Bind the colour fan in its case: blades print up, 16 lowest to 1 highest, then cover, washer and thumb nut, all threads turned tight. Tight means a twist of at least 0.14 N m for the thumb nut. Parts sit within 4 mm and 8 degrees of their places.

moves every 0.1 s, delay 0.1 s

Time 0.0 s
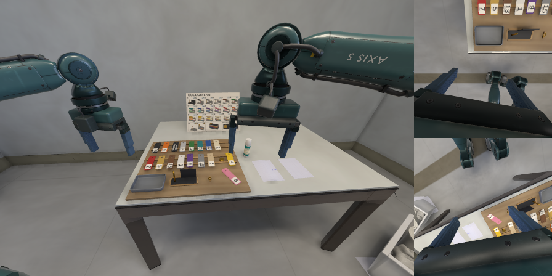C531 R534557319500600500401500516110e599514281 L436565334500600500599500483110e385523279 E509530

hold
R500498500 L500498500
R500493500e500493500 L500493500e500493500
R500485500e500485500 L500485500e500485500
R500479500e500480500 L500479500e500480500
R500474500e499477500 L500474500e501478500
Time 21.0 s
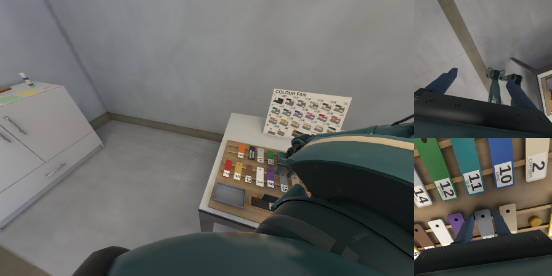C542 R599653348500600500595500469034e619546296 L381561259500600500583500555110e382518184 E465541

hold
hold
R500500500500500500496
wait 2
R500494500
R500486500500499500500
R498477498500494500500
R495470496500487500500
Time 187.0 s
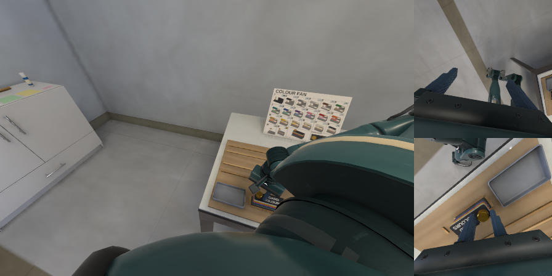C542 R556639315499600501411499546031e617540300 L381560259500600500583500555110e382518184 E465541

R500500500500442500500
R500500499500441500500
R500500500500441499500
R500500500500443499500e501501500
R500500500500451499500
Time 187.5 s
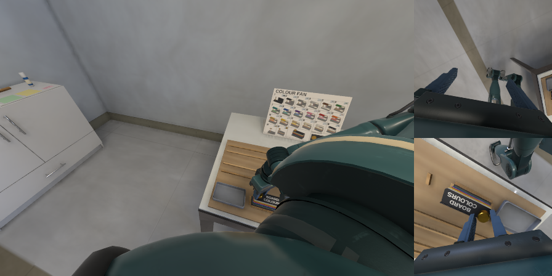C542 R556639315499600501419500442031e617540301 L381560259500600500583500555110e382518184 E465541

R501500501500462500488
R500500500500477500500
hold
R500500500
hold
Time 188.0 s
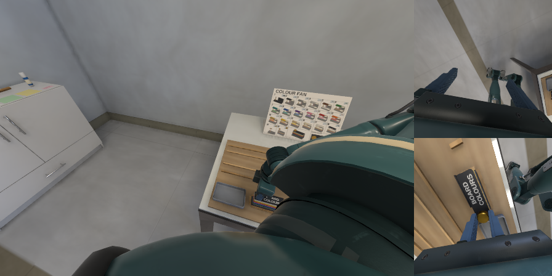C542 R556639315499600501454500411025e617540301 L381560259500600500583500555110e382518184 E465541

R500500500500510500494
R500500500500523500500
R500500500500537500500
R500500500500548501500
R500500500500553501500
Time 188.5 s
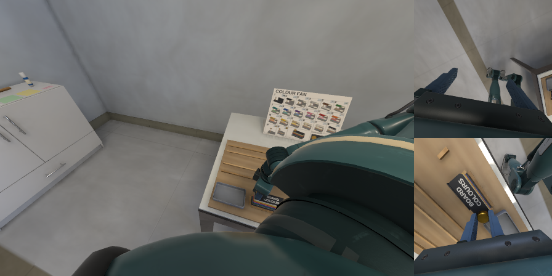C542 R556639315500600501422500437024e617540301 L381560259500600500583500555110e382518184 E465541

R500500500500554501500
R500500500500555501500e503503496
R500500500500555501500
R500501500500555501500
R500501500500555501500
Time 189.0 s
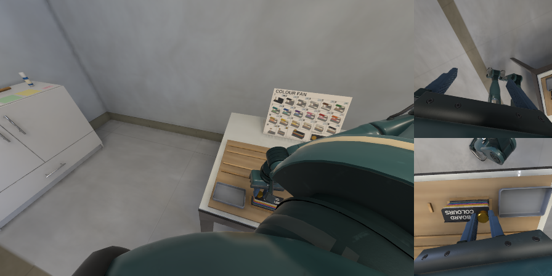C542 R556639315499600501406499534024e617541300 L381560259500600500583500555110e382518185 E465541

R501501500500554501500
R501501500500554501500
R501501500500554501500
R501501500500554500500
R502501500500555500500
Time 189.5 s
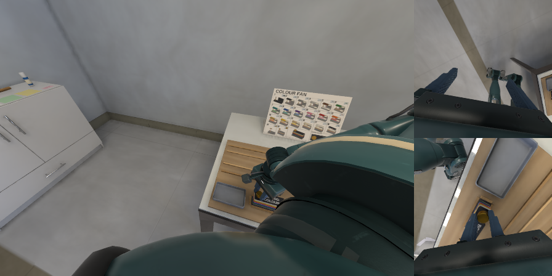C542 R556639315499600501480498598024e617541300 L381560259500600500583500555110e382518184 E465541

R502501500500555500500e503503497
R502500499500555500500
R502501499500555500500
R502501499499554501500
R501501499499555500500
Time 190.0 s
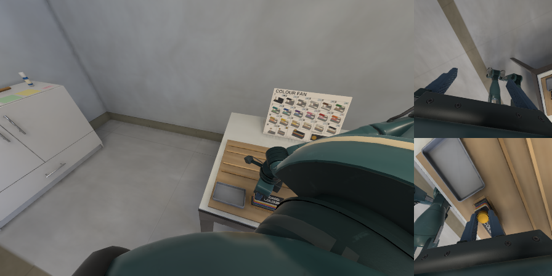C542 R556639315500600501573499568024e618542299 L381560259500600500583500555110e382518184 E465541

R501501499500555500500
R501501499500554500500
R501501499499554501500
R501501499499555501500e502503497
R501501499500555500500
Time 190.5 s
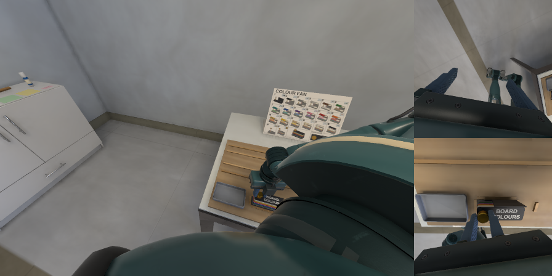C542 R556639315499600501596501473024e618543299 L381560259500600500583500555110e382518184 E465541

R500501499500554500500
R500500499499554501500
R500500500499554501500
R500500500500547501500
R500500500500536500500
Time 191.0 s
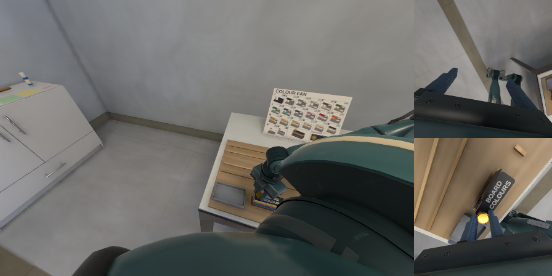C542 R556639315500600500528500404024e618543298 L381560259500600500583500555110e382518184 E465541

R500500500500521500500e502504498
hold
hold
R500500500500500500500
R500500500500500500510
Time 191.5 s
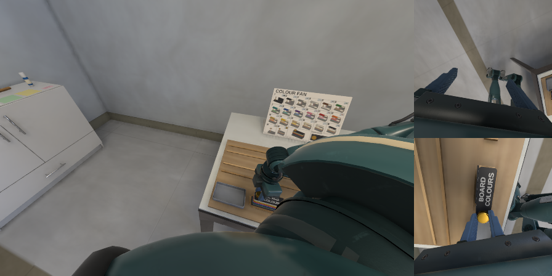C542 R556639315500600500503500400024e618544298 L381560259500600500583500555110e382518184 E465541

R500500500500500500507
hold
hold
R500500500500499500500
R500500500500489500500
R500500500500476500500
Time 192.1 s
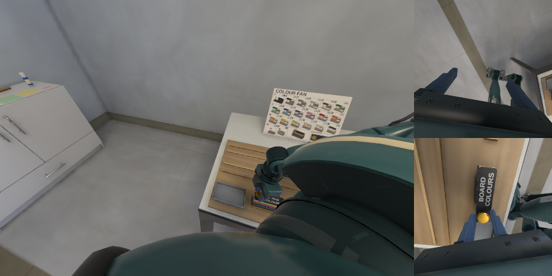C542 R556639315500600500505500400031e618544298 L381560259500600500583500555110e382518184 E465541

R500500500500461500500
R500500500500449500500
R500500500500443500500
R500500500500442500500
R500500500500441500500
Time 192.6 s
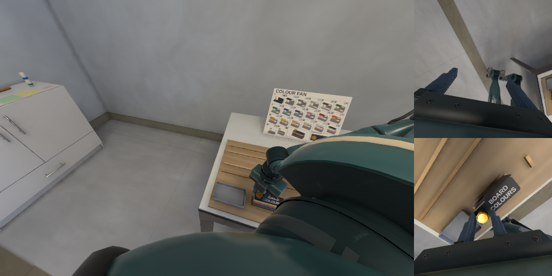C542 R556639315499600500579500438031e618543299 L381560259500600500583500555110e382518184 E465541

R500500500500441500500e500499501
R500500500501442500500
R500500500501442500500
R500500500500441500500
R500500501500441500500e500501500
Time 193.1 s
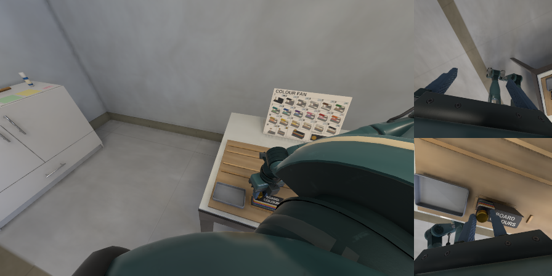C542 R556639315500600500591500542031e617542300 L381560259500600500583500555110e382518185 E465541

R500500501500442500500
R500500500500443500500
R500500500500441500500
R500500500500441500500
R500500500500442499500
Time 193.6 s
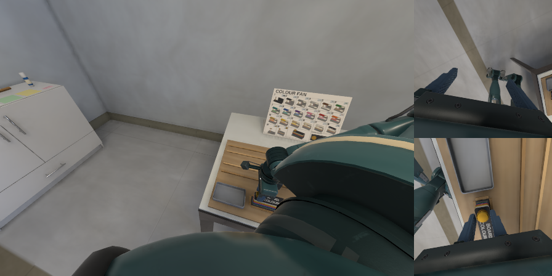C542 R556639315499600500504500600031e617541300 L381560259500600500583500555110e382518184 E465541

R500500500500441499500e500501501
R500500500500442500500
R501500500500442500500
R501500500500441500500
R500500500500442500500
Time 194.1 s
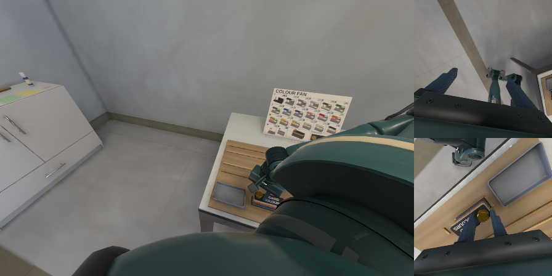C542 R556639315500600500413500549031e617540301 L381560259500600500583500555110e382518184 E465541

R500500500500442500500
R500500500500442500500e500502499
R500500500500442499500
R500500501500442500500
R500500500500450500500
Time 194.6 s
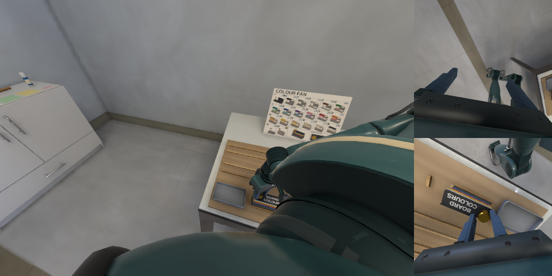C542 R556639315500600501417500445031e617540301 L381560259500600500583500555110e382518185 E465541

R500500500500461500488
R500500500500477500500
R500500500
hold
hold
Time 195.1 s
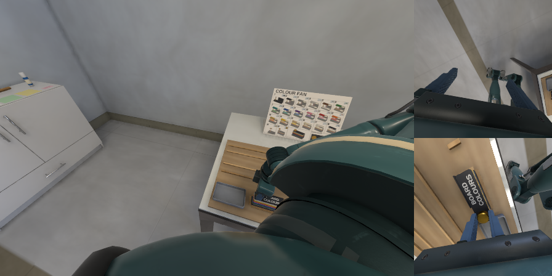C542 R556639315499600500452500412025e616540301 L381560259500600500583500555110e382518184 E465541

R500500500500510500494
R500500500500523500500
R500500500500537500500
R500500500500548500500
R500500500500553500500
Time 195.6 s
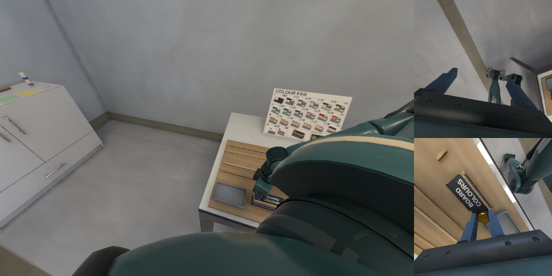C542 R556639315499600500421500439024e616540301 L381560259500600500583500555110e382518184 E465541

R501500500500555500500e502503497
R501500501500555500500
R501500501500554500500
R501500500500555500500
R501501500500555500500
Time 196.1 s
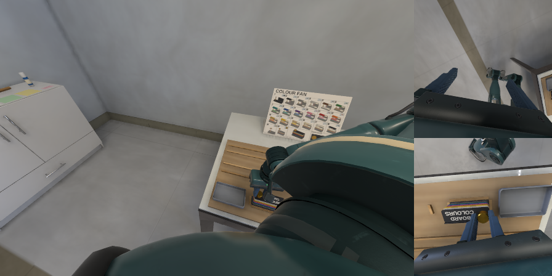C542 R556639315499600500406499535024e617541301 L381560259500600500583500555110e382518185 E465541

R501501500500555500500
R501501500500554500500
R502501500500554500500
R502501500500554500500e502503497
R502501500500555500500
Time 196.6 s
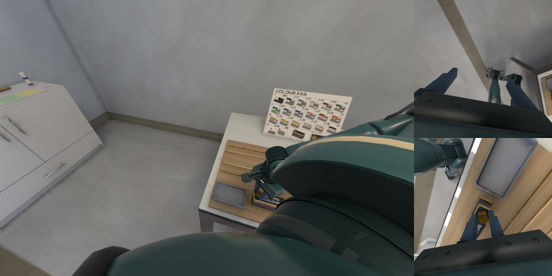C542 R556639315499600500481500598024e617541300 L381560259500600500583500555110e383518184 E465541

R502501499500555500500
R502501499500555500500
R502501499499555500500
R502501499499555500500
R501501499499554500500
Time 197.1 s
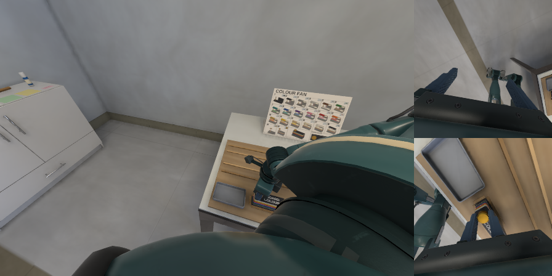C542 R556639315499600500574501567024e618542299 L381560259500600500583500555110e382518184 E465541

R501501499500554500500
R501501499500555500500e501504498
R501501499499554500500
R501501499499554500500
R501501499500555500500
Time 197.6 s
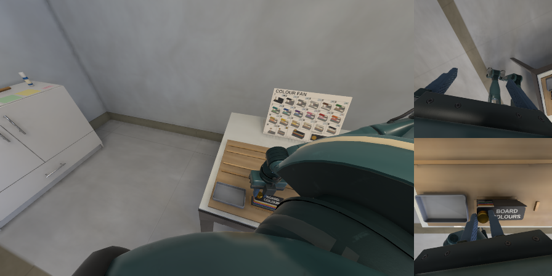C542 R556639315499600500596501471024e618543299 L381560259500600500583500555110e382518184 E465541

R500501499500554500500
R500501499500554501500
R500501500500554501500e502504497
R500501500500547501500
R500500500500535500500
